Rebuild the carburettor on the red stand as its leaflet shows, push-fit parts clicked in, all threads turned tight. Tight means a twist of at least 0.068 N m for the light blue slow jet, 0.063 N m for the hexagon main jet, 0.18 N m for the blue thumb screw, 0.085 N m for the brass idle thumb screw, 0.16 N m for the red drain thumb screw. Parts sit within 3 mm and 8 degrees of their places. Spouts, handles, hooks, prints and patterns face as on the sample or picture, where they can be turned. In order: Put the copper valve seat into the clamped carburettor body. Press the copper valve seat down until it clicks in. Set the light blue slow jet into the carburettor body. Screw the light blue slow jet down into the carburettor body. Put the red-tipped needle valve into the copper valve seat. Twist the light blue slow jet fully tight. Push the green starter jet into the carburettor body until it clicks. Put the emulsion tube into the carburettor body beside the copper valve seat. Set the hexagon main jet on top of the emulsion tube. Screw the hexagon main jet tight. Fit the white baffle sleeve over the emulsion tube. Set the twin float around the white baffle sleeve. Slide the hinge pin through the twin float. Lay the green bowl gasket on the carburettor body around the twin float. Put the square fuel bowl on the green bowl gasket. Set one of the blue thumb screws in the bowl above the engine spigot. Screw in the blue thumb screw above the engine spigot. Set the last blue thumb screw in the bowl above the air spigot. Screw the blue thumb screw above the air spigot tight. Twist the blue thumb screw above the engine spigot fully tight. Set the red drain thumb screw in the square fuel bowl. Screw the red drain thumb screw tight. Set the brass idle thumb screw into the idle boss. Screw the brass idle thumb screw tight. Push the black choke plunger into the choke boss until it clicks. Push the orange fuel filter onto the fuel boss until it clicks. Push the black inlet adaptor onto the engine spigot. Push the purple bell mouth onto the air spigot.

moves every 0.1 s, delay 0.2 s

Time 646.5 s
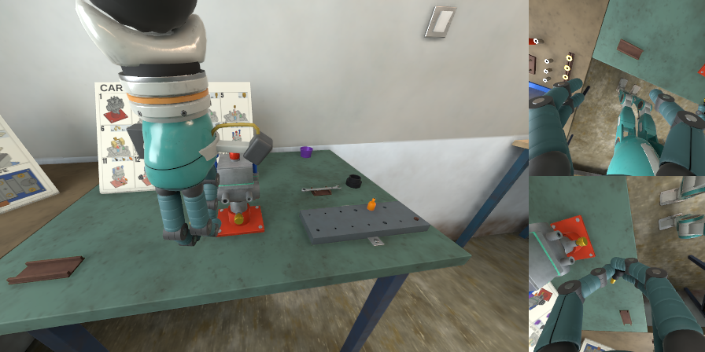C528 R485540293499599514489514402001t500489644i512500643m488515647e509418255 L409514278500600500587500549095t500556646i512445647m488444647e371449215 E491529

R507508515500538507500e512507520
R506508516500533507500e511508519
R503505515501520504500e509507515
R500503511501507501500
R499500507
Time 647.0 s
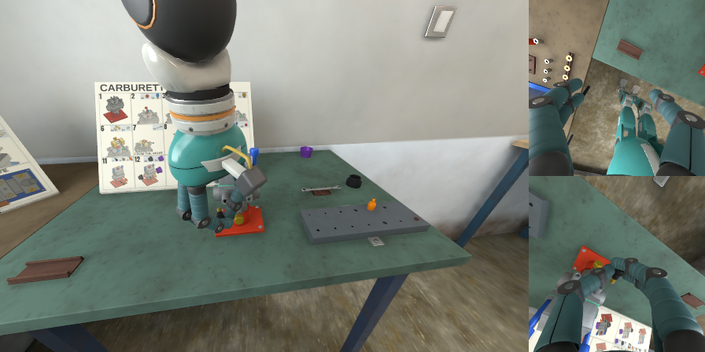C528 R489544301497599517424509436001t500489645i512500643m488515646e516421266 L409514278500600500587500549095t500556646i512445647m488444647e371449215 E491529

hold
hold
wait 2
R499500500500501500500
R499500502500502500500
R500501504500502500500
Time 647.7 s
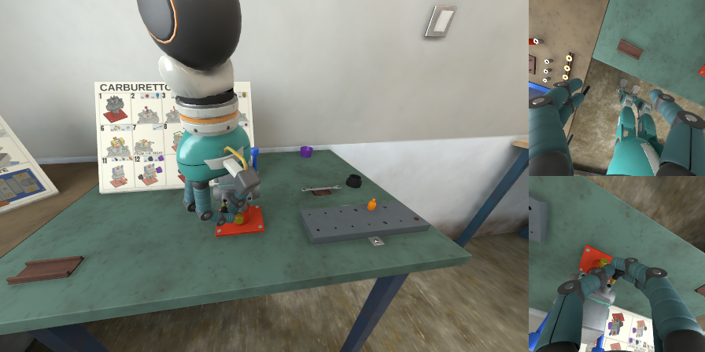C528 R488545303498598518422509438001t500489645i512500643m488515646e516422266 L409513278500600500587500549095t500556646i512445647m488444647e371449215 E491529

R500501504
R500500503500501500500
R499499503
R499500503
R500500503
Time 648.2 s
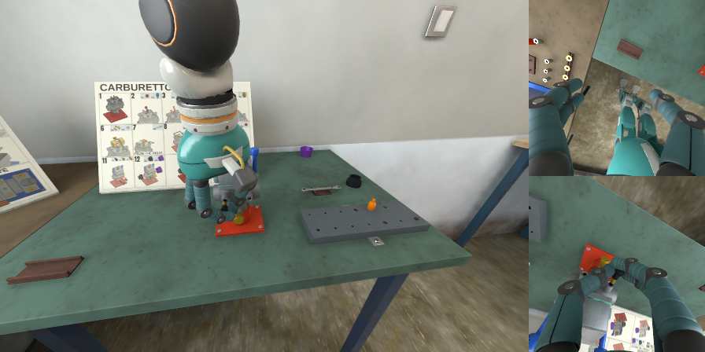C528 R488545305498598518420509440001t500489645i512500643m488515646e516422267 L409513278500600500587500549095t500556646i512445647m488444647e371449215 E491529

R500500502
R500500502
R500500502e504501504
R499500503502500501500e503500503
R499500502503500501500e499500499
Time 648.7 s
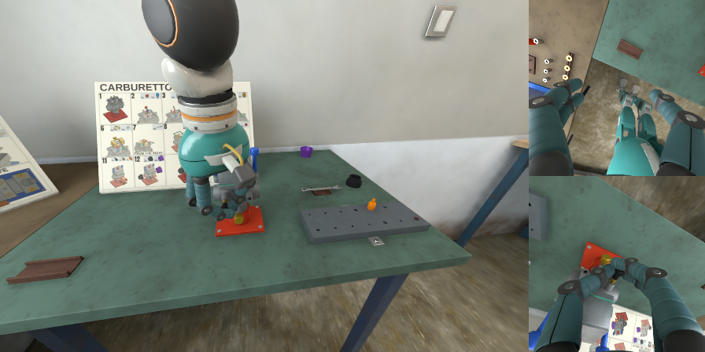C528 R488545306498598518420509440001t500489645i512500643m488514646e516423268 L409513278500600500587500549095t500556646i512445647m488444647e371449215 E491529

R500501501504500500500e497500497
R500499502504500500500e497498496
R499502500503500501500e497500498
R499501501503500501500e498500498
R499498503
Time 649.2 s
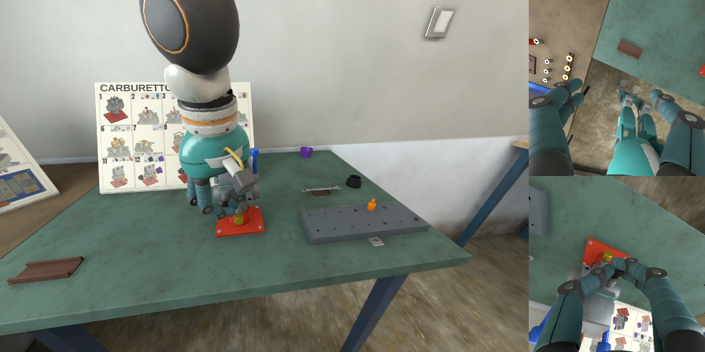C528 R488545307497597523420512441001t500489645i512500643m488514646e517423268 L409514278500600500587500549095t500556646i512445647m488444647e371449215 E491529

R500499502502500500500
R500500499500500500500 L500500500500500500500
hold
hold
R500500500
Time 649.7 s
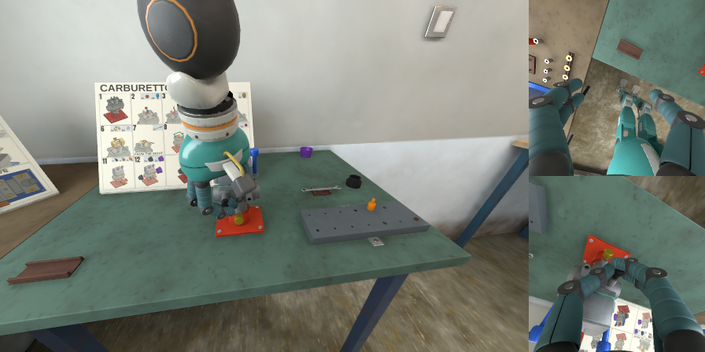C528 R487545308497596526420513441001t500489645i512500643m488514646e516423267 L409513278500600500587500549095t500556646i512445647m488444647e371449215 E491529

hold
hold
R500501501501500500500
R500501502502500500500t500514494i500494497m500481491e499500499
R500500502502500500500t500516493i500493496m500479491e500500500
R500500502502500500500i500493496m500479490e501500501
